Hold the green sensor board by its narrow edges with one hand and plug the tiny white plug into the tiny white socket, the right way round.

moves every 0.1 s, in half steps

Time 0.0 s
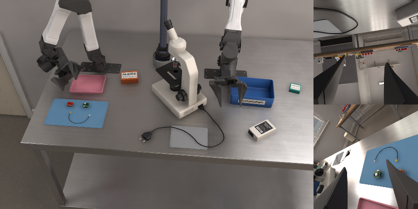C548 R403768520549529418421556473075 L567771489491555417593475474075

R500500500500500500463
R508500498499492509500
R520500494498478525500
R533502493497462541500
R540502493495452552500
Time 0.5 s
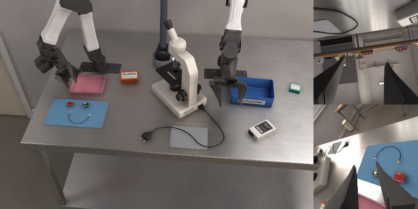C548 R408768519557538427419540458038 L568771489491555417593475474075

R545502496491446554500
R544502498490444556500
R542502501488442554500
R537502505485440555500
R534504510484436554500
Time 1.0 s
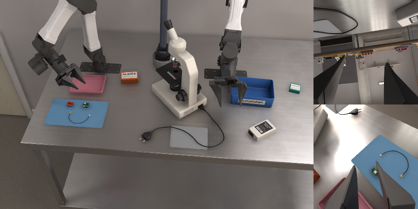C548 R418769519564560452441499420038 L568771489491555417593475474075

R532504514482434553500
R526504515483434551500
R522504517481434550500
R515508517481432547500
R509516515481430547500
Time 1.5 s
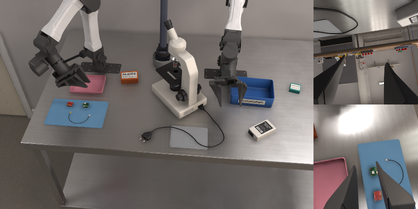C548 R424771523555580476499472404038 L568771489491555417593475474075

R503522509481428547500
R499526504479426546500
R491526499480426545500
R484522495481426543500
R482518488481424543500
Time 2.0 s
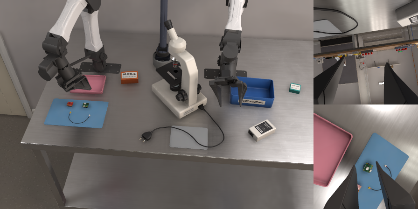C548 R422777524531594490566471430038 L568771489491555417593475474075

R482514481481424543500
R480510475484424542500
R479506470485426541500
R481512466487434537500
R488520468490448529500
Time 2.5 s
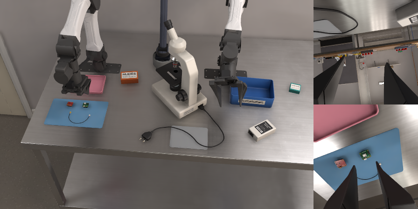C548 R418780517504599488599494485038 L568771489491555417593475474075

R493532474492466519500
R499542483496484509500
R501538491499494504500
hold
hold
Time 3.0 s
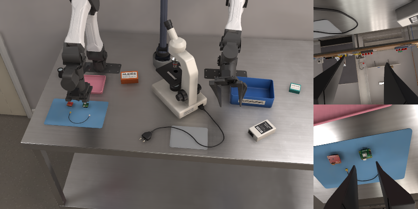C548 R417787514499599486600500496038 L568771489491555417593475474075

hold
R501514498504496498500
R501526498505492496500
R501534496505492496500
R499532497504494498500
R499530497
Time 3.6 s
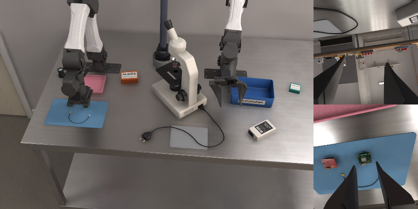C548 R417791513502599488600498500038 L568771489491555417593475474075

R500528500
hold
R499510502
hold
hold
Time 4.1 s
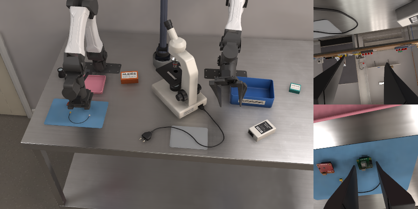C548 R417795513502599489600498500038 L568771489491555417593475474075

R500502500500500500497
R499502502500500500496
hold
R502502501500500500497
hold
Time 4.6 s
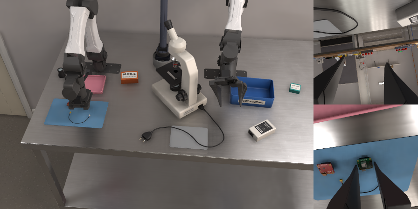C548 R417795513502599489600498501031 L568771489491555417593475474075

R499502502500500500497
hold
R500500500500500500497
hold
R500500500500500500497
hold
hold
R500500500500500500496
R500500500500500500509
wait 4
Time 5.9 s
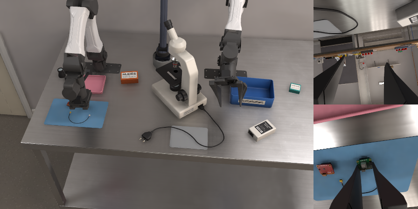C548 R417796513502599489600498500025 L568771489491555417593475474075

R501480498500500500506 L483470493495500518496
R503456495498502499500 L464436486490498537500
R510434485491510499500 L448400480486500551496
R522424474484520499506 L445384485485500555500
R538416460473534497500 L445374497489502557496
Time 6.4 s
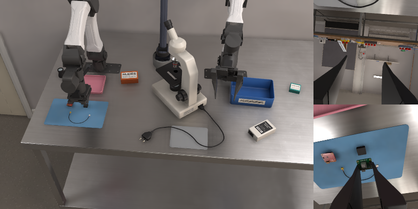C548 R419785511502599484600497494024 L559755486477543413597502475068

R549410451465546491500 L444370509492506557500
R557402446458554484500 L446370520493508555496
R563398448455556478500 L450370532493510555500
R562396452455552473500 L455372542495512552496
R560394460459548468500 L458372549499516549500
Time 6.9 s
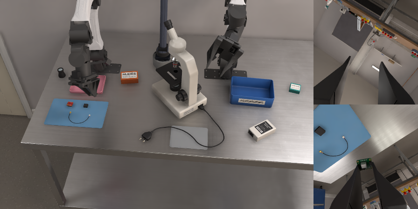C548 R433762499501588452587475457024 L546724491455522413584544467056

R554388469460544462500 L463376552501518546496
R552380479460542459500 L465384553502520544500
R549374487462538456500 L456400552509522544496
R550372492464534453500 L442416545519526544500
R544368502466530449500 L422436521534528544496
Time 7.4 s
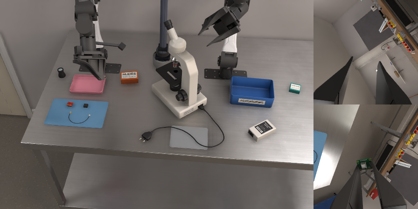C548 R446734494508567426553434446024 L535698503435506424554574460048

R537370513469526449500 L401454502542532542500
R533370522471524445500 L381474484553534540500
R533376526472520444500 L371484482558534536500
R528386530476516449500 L363492487561534531500
R519404529481510456500 L359500496559532527500
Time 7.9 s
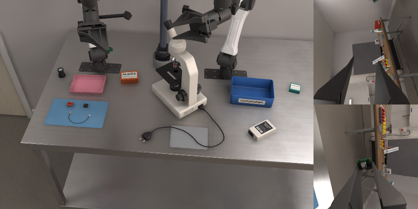C548 R455705499517542411507409458024 L507691501415509449517598489044

R508438520487506472500 L362508510558528521500
R502472508 L366512518556528517500
R501490503 L375514519547524512500
L385514518539518509500
L405512514527514506500
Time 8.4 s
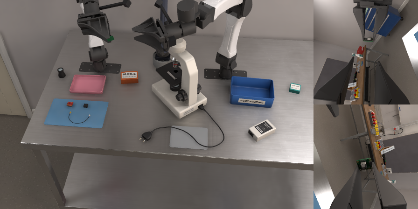C548 R456698501519536409496407463024 L475694505405514473506595530044

L432510505515508503500
L461506501
hold
L496498499
hold
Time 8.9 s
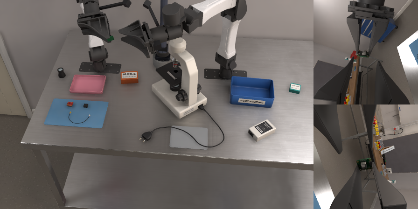C548 R456698501519536409496407463024 L466695505404515477506593536044

L497498498
L488498492503502502500
L479496484508504503500
L471494486509504501500
L470496487507504500500
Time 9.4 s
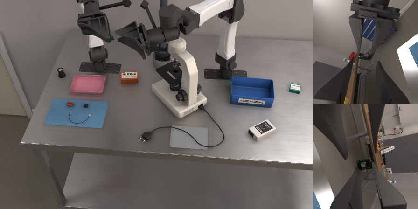C548 R456698501519536409496407463024 L463695504403515480506592540044

L476500489504502501500
L478504493
L485504497
hold
hold
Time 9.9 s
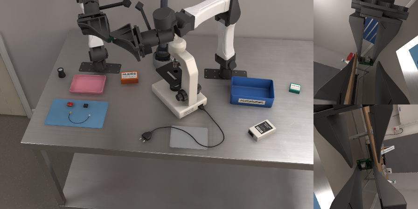C548 R456698501519536409496407463024 L459695502403515481506591541044

hold
L497498498499500502476
hold
L496498502
hold
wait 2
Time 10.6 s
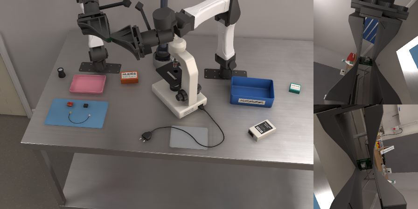C548 R456697501519535408495407463024 L459695502403515481506591541025

L498498499500500500490
hold
hold
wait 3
R499496502500500500512
hold
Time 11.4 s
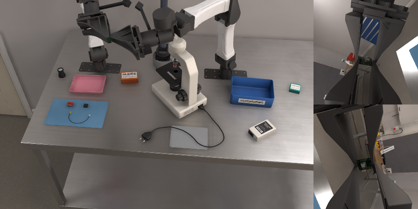C548 R456697501519535408495407463033 L459695502403515481506591541024

hold
R502498501
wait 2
R498494511
R496488528
R490494537501500506500
R489514531507498514500
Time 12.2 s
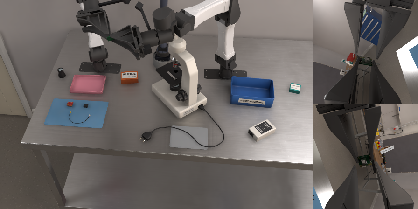C548 R455696505519536409496407463036 L459695502403515481506591541024

R488548507516494527500
R493584478522488539500
R489612462529484548500 L497504505485502497500
R480632458535482552500 L496506521458510494500
R474650459541478554500 L495514530428514489500
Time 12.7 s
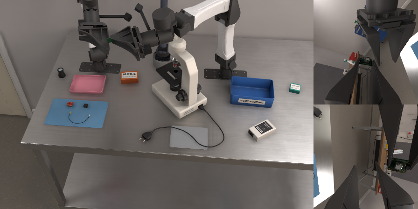C548 R453712502514553416525416451036 L459697502403516480508593535024

R469646470542474549500 L496518528410516484500
R463640483544468546500 L499520523397516482500
R457636493545466541500 L501520517393516480500
R452636504547462538500 L502518511391516481500
R450634515548458532500 L504518505393518480500
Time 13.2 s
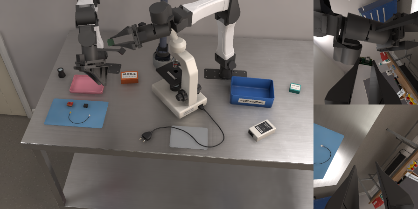C548 R443749496503585447569460440036 L458703507403515481523583449024

R449626524549456527500 L504512498393518480500
R448624535551454521500 L505506492393516480500
R450614544549456516500 L508496488393516480500
R451604545547458509500 L507490486392516479500
R459588530537466505500 L504482486393516480500
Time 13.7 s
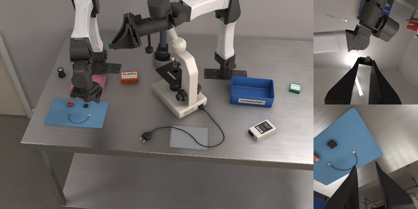C548 R431778503500599485592494462036 L459706505403516481520505402024

R466574511525478502500 L503476488393516480500
R476558496513488499500 L502468489395516481500
R483548486 L501460491395516481500
R488536485 L501454496399516482500
R494520494503500499500 L500454500410514484500
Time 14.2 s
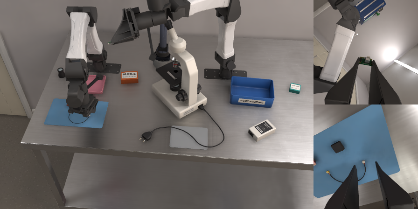C548 R425791502501600495596498472036 L459700502403515481501425434024

R498508499 L499462502434510488500
hold
L502486501488502500500
L502494501
hold
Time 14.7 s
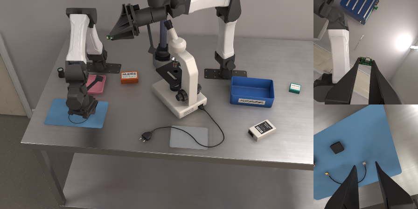C548 R425792503501600496596498472036 L459695502403515481494409459024

R497506493500500500496
R494516487
R492522483500498500496
R491520485
R492516487498500499496
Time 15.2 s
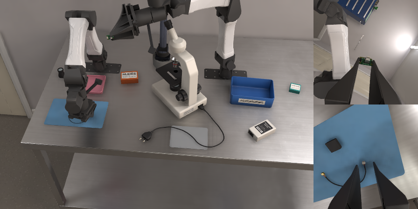C548 R423795500500600497596499472028 L459695502403515481494409459024

R493516488
R495512489500500500496
R497510493
R499510494500500500496
hold
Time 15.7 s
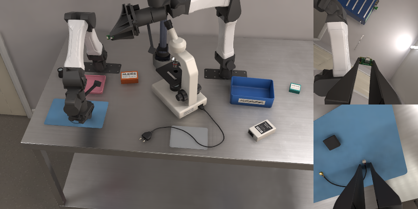C548 R423796499501600497596499472017 L459695502403515481494409459024

hold
R502498504
R505488511
R502492508
R499504497
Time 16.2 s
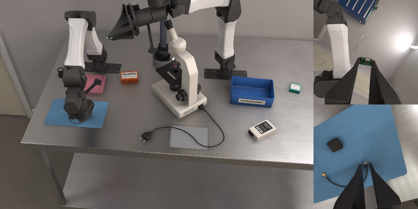C548 R423795501501600497596499472016 L459695502403515481494409459024

R498512492
R498514492
R499512494
hold
hold
R499508497500498500491
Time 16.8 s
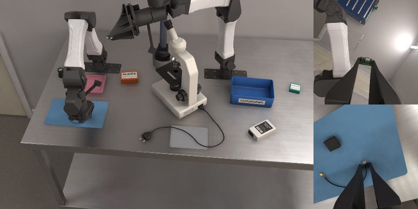C548 R423796500501600497596498472016 L459695502403515481494409459024

R500508500
R498508499500500500500
hold
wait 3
R500508500500500500497
hold
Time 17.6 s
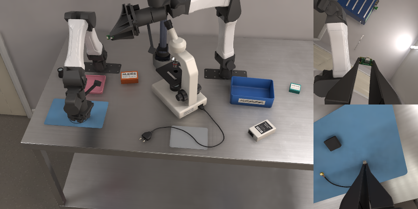C548 R423796500501600496596498472003 L459695502403515481494409459024

hold
hold
hold
R500508500500500500508
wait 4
R497490501
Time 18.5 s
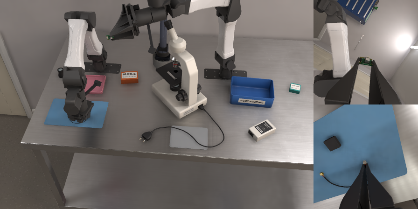C548 R423796500501600496596498472003 L459695502403515481494409459024

R498470499498502499500
R504446491491508499500
R509428479482518498500
R516412465471532493500
R526400457463542487500
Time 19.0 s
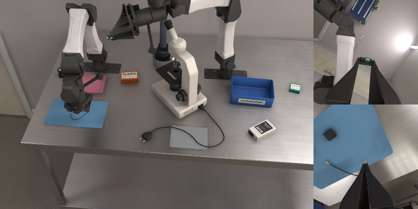C548 R425781496502599483591491459003 L459695502403515481494409459024

R529388457457550481500
R528380461455552478500
R535374465453548474500
R533372471455546470500
R532370480457542467500
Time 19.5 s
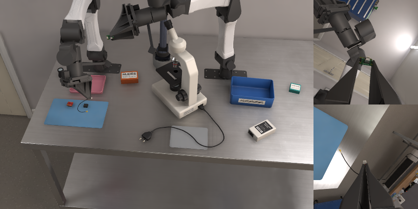C548 R432752487507584446562454436003 L459695502403515481494409459024

R532370492459538464500
R527368506460534462500
R523368515460530462500
R523368523461526460500
R521372526464522460500
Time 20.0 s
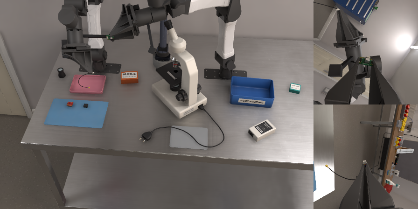C548 R439721489512558420524420446003 L459695502403515481494409459024

R521378533467518459500
R523382541470516461500
R527398546474512466500
R529420543480506475500
R531452530487502487500
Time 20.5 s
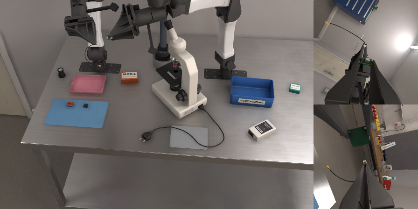C548 R445698499517537408496407462003 L459695502403515481494409459024

R531474515494502494500
R520488506
R508492503
R502496501498500499500
hold
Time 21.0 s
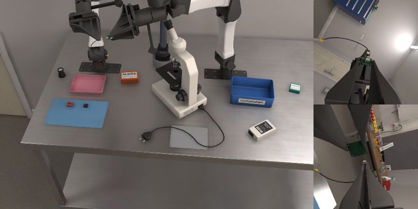C548 R448696500517535408494407464003 L459695502403515481494409459024

R502498501
hold
hold
R503498502499498502500
R508496503498494503500
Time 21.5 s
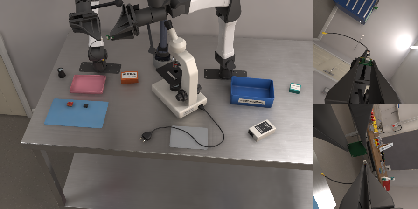C548 R448696500517535408495407464003 L459695502403515481494409459024

R509496504498494503500
R509494504496494502500
hold
R503496502499496502500
R503498502
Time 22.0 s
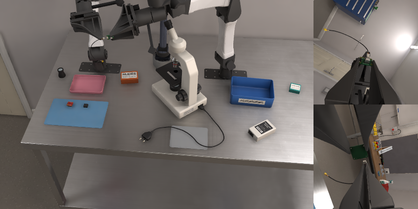C548 R450695500520534408498407465003 L459695502403515481494409459024

hold
hold
hold
R504498501
R511498502
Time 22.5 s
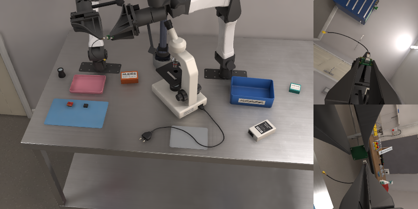C548 R450695500520534408499406465003 L459695502403515481494409459024

R512500503
R512500503498498499500
R511498505498496499500
R510498507
R510498507499496497500
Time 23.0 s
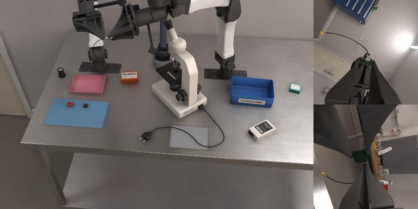C548 R452695501520534408499406465003 L459695502403515481494409459024

hold
hold
hold
hold
R516496508499490497500 L496504507500502500500
R523492513499486497500 L489512510501504498500
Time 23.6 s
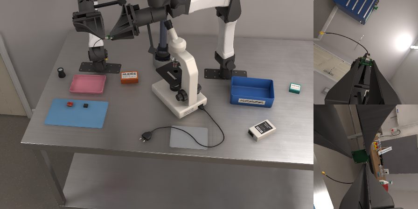C548 R452695501521534408498406465003 L459695502403515481494409459024

R536490519499478494500 L483518511502506497500
R545486522498474492500 L480524513502508497500
R545486522498474492500 L479524510
hold
hold
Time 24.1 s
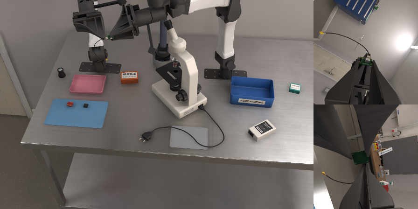C548 R453695501522534409499406465003 L458696503403515482493409459024

hold
hold
hold
R559482534495464489500 L471534515505510496500
R576474545494456487500 L464544519506514494500
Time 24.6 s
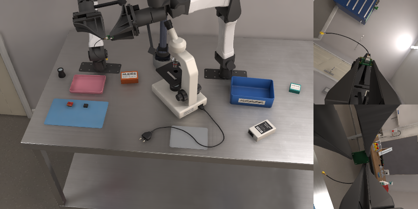C548 R453695501522534409499406465003 L458696503403516482493409458024

R589468554494446484500 L457552525507516493500
R603462565495438482500 L451562528507520493500
R614456575494430480500 L446568531508522491500
R623452583491424477500 L441576535509524489500
R628450589489420476500 L438578536
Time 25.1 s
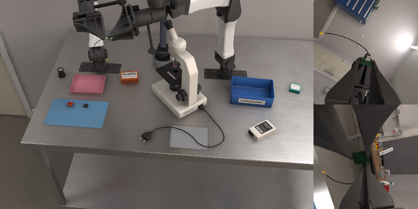C548 R453695502524535409499407464003 L458696503403516482493409458024

R632448591490418475500 L435582537509526489500
R630448593490418475500
L434582538
hold
hold
R613456576492430480500 L444568530508522491500
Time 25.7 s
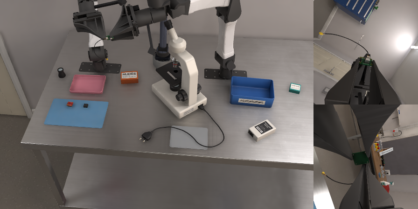C548 R453695502524535409498407464003 L458696503403515482493409458024

R596464558492442483500 L456554524507518493500
R576472545493454486500 L465542517504514493500
R557478533494466491500 L472532513503510495500
R540484524496476492500 L478522507502508497500
R525488514496484495500 L486512503501504498500
R512492508497492498500 L493506500500502500500
